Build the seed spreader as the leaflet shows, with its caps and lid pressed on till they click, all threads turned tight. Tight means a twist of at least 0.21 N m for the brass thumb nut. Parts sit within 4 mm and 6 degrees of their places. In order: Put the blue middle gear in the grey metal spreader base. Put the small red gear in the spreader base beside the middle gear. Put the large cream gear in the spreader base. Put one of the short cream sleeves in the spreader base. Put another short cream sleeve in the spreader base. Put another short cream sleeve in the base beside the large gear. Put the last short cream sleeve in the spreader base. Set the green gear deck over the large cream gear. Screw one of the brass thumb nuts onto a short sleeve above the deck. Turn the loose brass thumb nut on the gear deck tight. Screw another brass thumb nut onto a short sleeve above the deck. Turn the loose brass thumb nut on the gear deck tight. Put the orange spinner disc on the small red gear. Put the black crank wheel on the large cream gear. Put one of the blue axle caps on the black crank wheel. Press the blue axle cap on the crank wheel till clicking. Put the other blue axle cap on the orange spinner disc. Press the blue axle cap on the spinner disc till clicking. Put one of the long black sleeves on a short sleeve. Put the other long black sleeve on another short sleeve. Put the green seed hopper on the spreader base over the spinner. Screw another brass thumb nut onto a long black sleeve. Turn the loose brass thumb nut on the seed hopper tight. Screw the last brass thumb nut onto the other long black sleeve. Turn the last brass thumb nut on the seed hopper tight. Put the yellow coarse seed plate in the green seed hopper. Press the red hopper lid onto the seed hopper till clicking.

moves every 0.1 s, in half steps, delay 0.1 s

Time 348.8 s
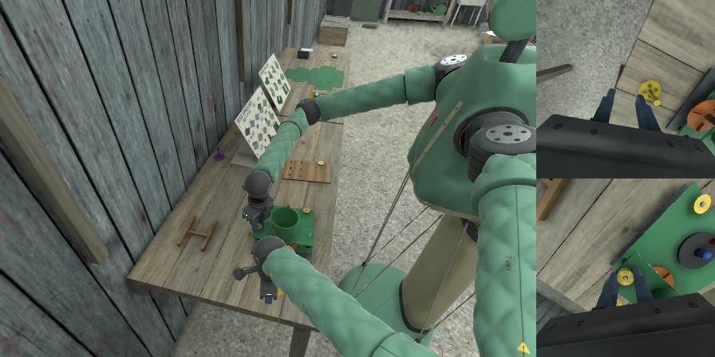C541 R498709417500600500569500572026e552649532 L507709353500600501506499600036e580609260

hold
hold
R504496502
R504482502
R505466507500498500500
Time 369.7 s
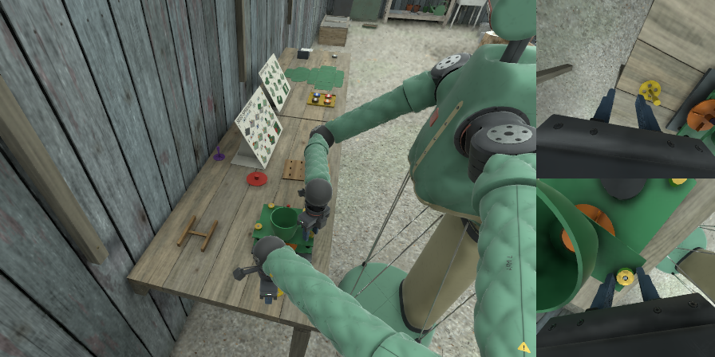C541 R544709408499600500570500571038e571680529 L507709353500600501506499600036e580609260

R502496501500386500500
R504496500500384500500e456432508
R504496502501386498500
R501496503501384498500
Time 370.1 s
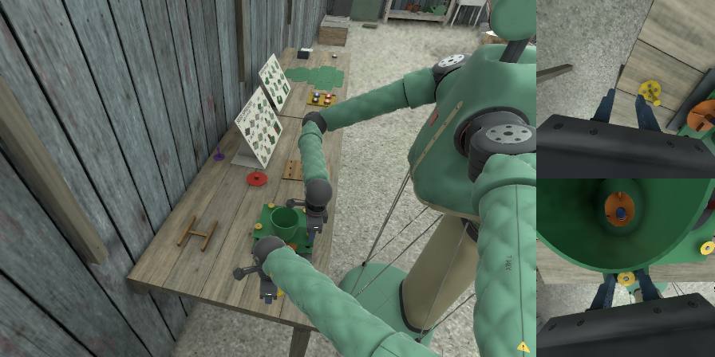C541 R544709408499600500493500600038e561665533 L507709353500600501506499600036e580609260

R502496501498386499500
R502496501498386499500e470438499
R504496502500388500500
R504496502500386500500
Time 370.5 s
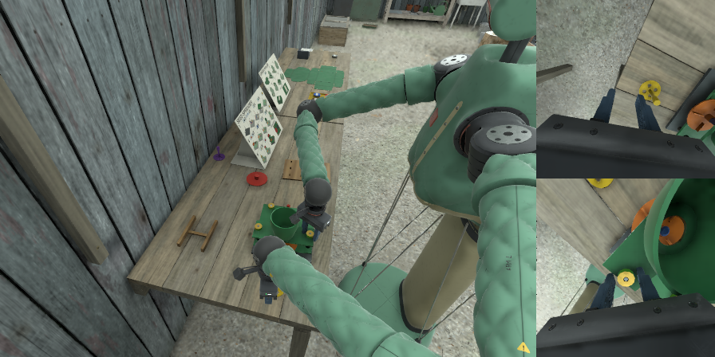C541 R544709409500600500421500561038e554652534 L507709353500600501506499600036e580609260

R504498502500384500500
R502496501500386500500e476442491
R502496501500386500500
R502496501500386500500
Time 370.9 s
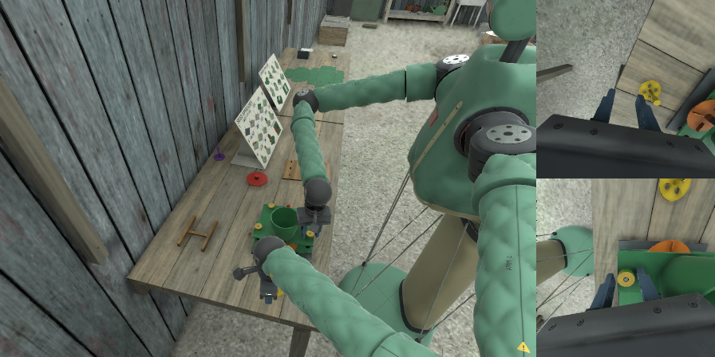C541 R544709408500600500402500481038e549639534 L507709353500600501506499600036e580609260

R504498502500386500500
R504496502500386500500
R502496501500384500500e484452483
R502496501500384500500
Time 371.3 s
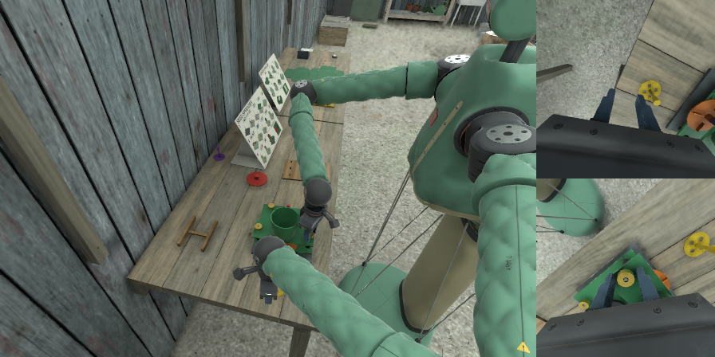C541 R544709408500600500448500414038e546629532 L507709353500600501506499600036e580609260

R502496501500384500500
R504498502500386500500
R501496503500386500500e489460486
R504498502500384500500
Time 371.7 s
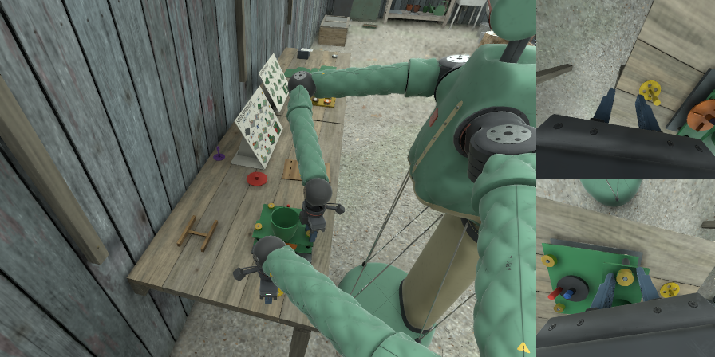C541 R544709408500600500530500405038e543619530 L507709353500600501506499600036e580609260

R502496501500384500500
R504498502500394500462
R502496501498430499500
hold
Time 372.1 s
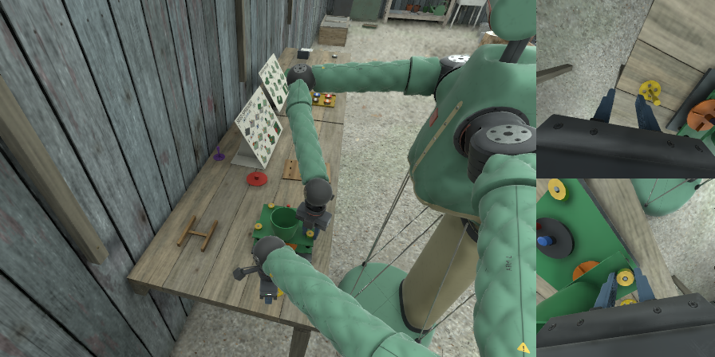C541 R544709409500600500589500454026e541611527 L507709353500600501506499600036e580609260

R504496502500496500500
hold
hold
R504496502500548500500e502518496
R504496502500594500500
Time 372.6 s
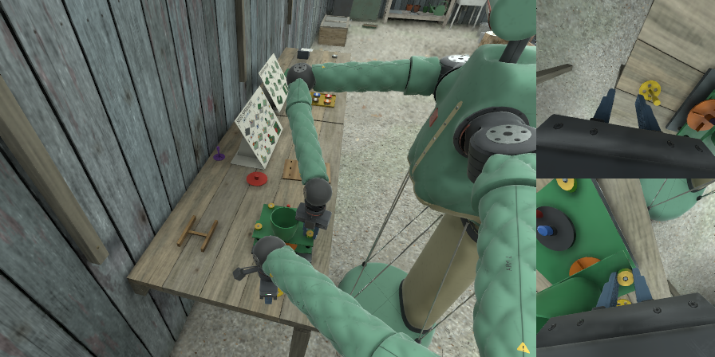C541 R544709409500600500591500459025e541610527 L507709353500600501506499600036e580609260

R504496502500614500500
R504496502500616500500e507542503
R504498500500616500500
R504498500500618500500
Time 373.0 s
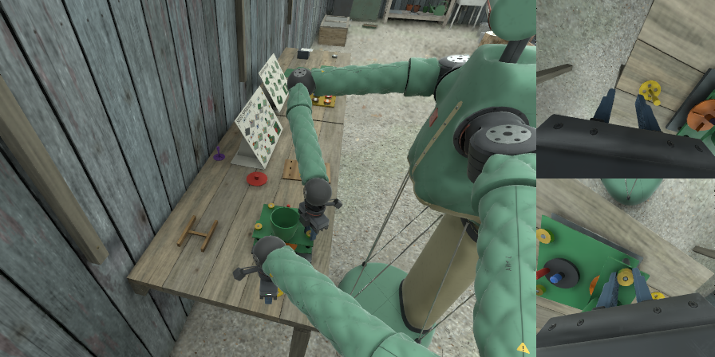C541 R544709409500600500539500408025e542617529 L507709353500600501506499600036e580609260

R504496500500616500500
R504496500500616500500
R504496500500616500500e512548503
R504496500500616500500
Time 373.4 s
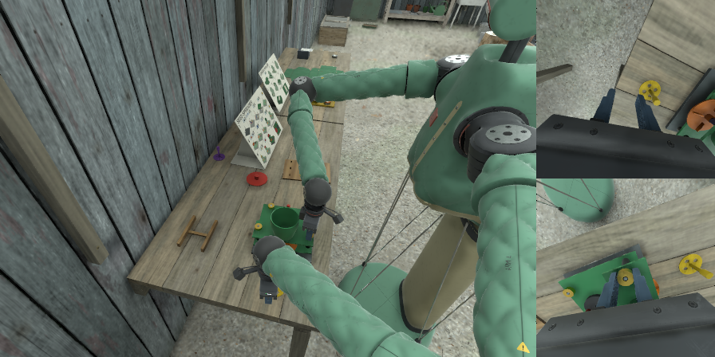C541 R544709409500600500457500410025e545626532 L507709353500600501506499600036e580609260

R504496500500616500500
R504496500500616500500
R504496500500616500500
R503498499500616500500e519554498
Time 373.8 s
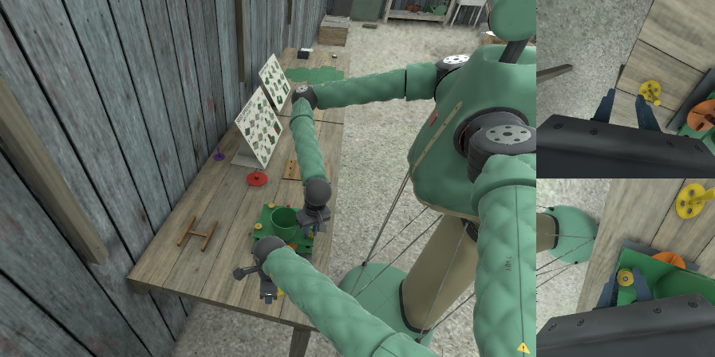C541 R544709409500600500404500473025e548637534 L507709353500600501506499600036e580609260

R503498499500618500500
R503498499500614500500
R503498499499614502500
R503498499499614502500
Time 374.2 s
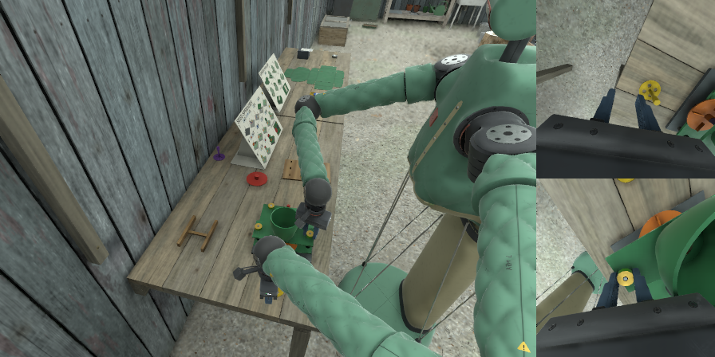C541 R544709409500600500416500555025e553648534 L507709353500600501506499600036e580609260

R503498499499616502500e528562491
R503496499499616502500
R503498499499616502500
R503498499499616502500e537568482
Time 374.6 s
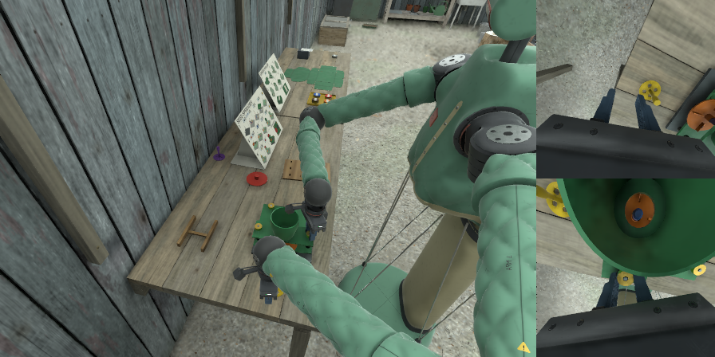C541 R544709409500600500485500599025e559661534 L507709353500600501506499600036e580609260

R503498499497616501500
R502498501497616501500e542568478
R502498501497616501500
R502498501499610502500
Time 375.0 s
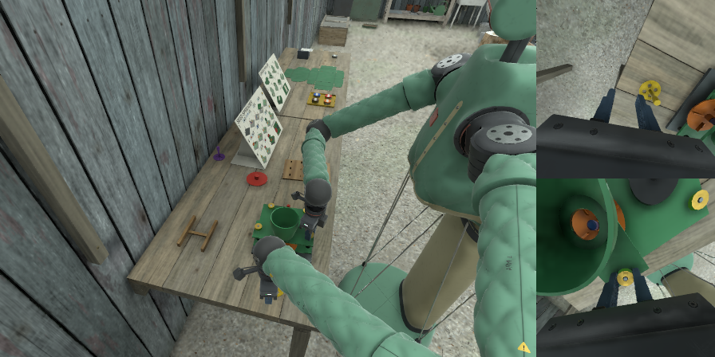C541 R544709409500600501563500578025e568676531 L507709353500600501506499600036e580609260

R502498501500568500500
R504498502498528499500e510514489
hold
hold
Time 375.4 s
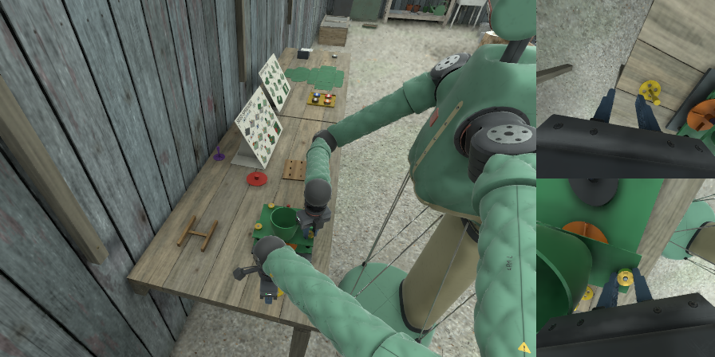C541 R544709409500600500593500536025e574685527 L507709353500600501506499600036e580609260

R504498502500500500513
hold
hold
R502496501
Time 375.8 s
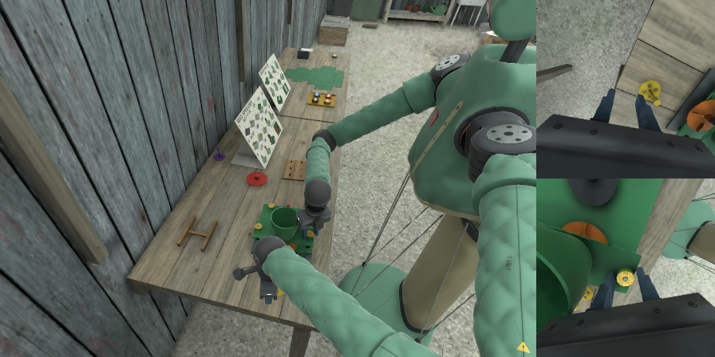C541 R544709409500600500594500535038e574685527 L507709353500600501506499600036e580609260

R502496501500494500500
R502496501500454500500
R502498501500410500500
R502496501498390499500e450430521
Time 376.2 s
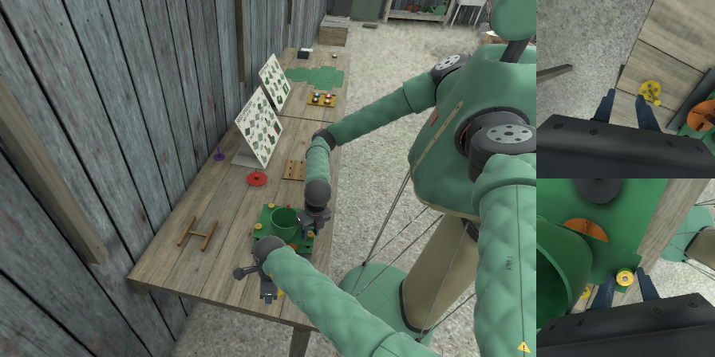C541 R544709409500600501588500548038e572683528 L507709353500600501506499600036e580609260

R502496501498388499500
R501496503500384500500
R504496502500384500500e458430509
R504496502500388500500
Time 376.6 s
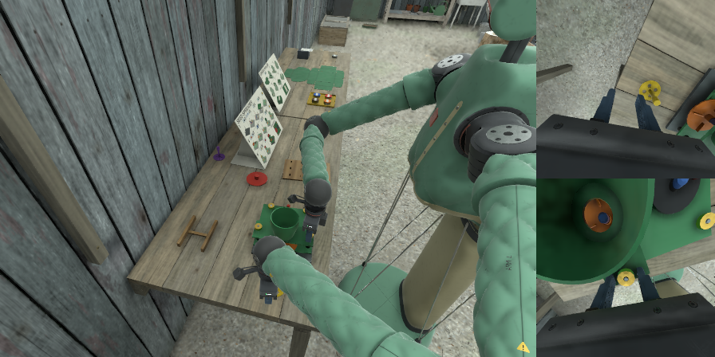C541 R544709409500600500524500597038e563668532 L507709353500600501506499600036e580609260

R502496501500384500500
R503498499498384499500e467438500
R502496501500384500500
R504496502500384500500
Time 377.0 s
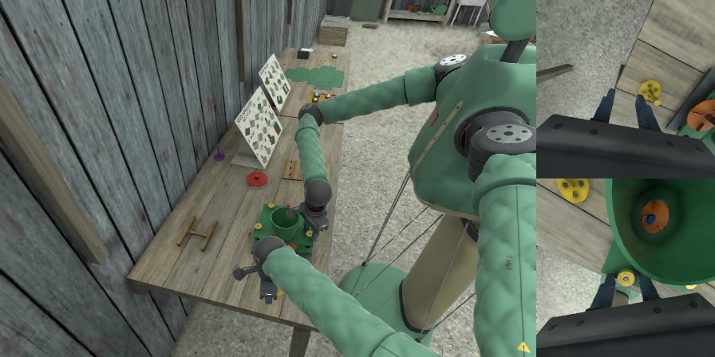C541 R544709408500600500444500583038e556654534 L507709353500600501506499600036e580609260

R504496502501386498500
R501496503500386500500
R502496501500384500500e476442491
R502496501500384500500
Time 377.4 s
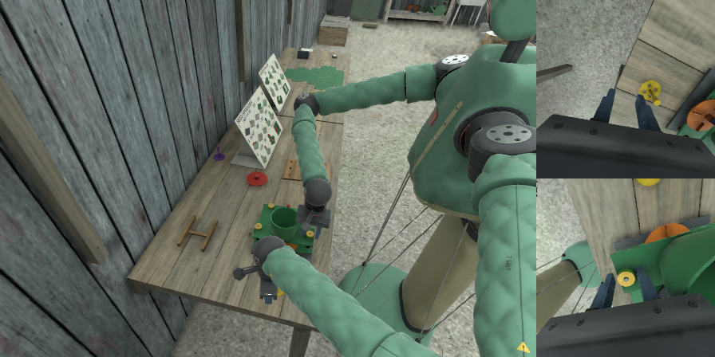C541 R544709409500600500401500513038e550642534 L507709353500600501506499600036e580609260

R502496501500386500500
R504498502500384500500
R504496502500388500500
R502496501500384500500e484452483
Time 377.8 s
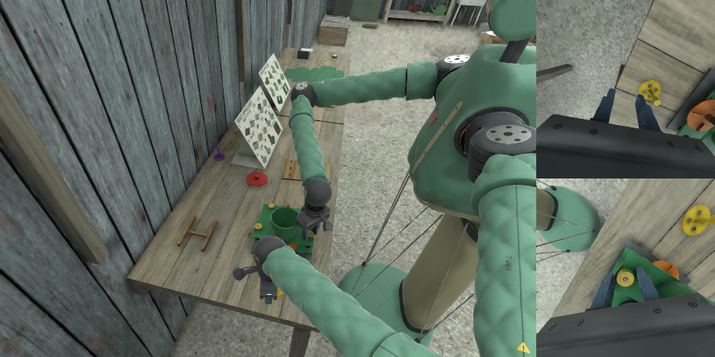C541 R544709409500600500425500434038e546631533 L507709353500600501506499600036e580609260

R502496501500386500500
R502496501500384500500
R504498502500386500500
R504496502500384500500e489460481
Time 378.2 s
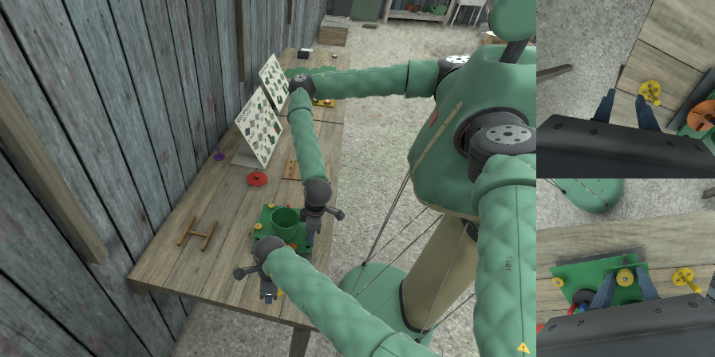C541 R544709408500600500499500400038e543621530 L507709353500600501506499600036e580609260

R504498502500384500500
R502496501500384500500
R501498503500394500462
R502496501500432500500
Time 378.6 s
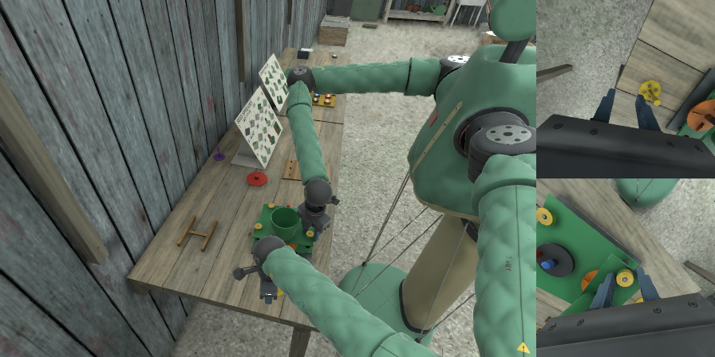C541 R544709408500600500574500433038e541612527 L507709353500600501506499600036e580609260

R504496502500474500500
hold
hold
hold
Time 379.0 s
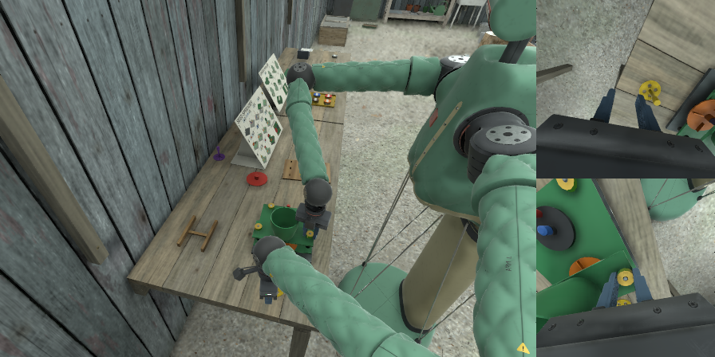C541 R544709409500600500591500459025e541609526 L507709353500600501506499600036e580609260

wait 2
R504498502498548499500e502514501
R504498502498594499500
R504498502500616500500
R504498502500616500500
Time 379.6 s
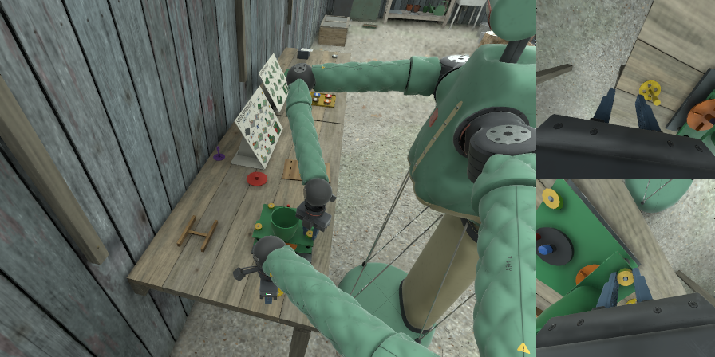C541 R544709409500600500573500431025e541611527 L507709353500600501506499600036e580609260

R504498502500616500500
R504498500500616500500
R504498500499616502500
R504498500499614502500e511548505
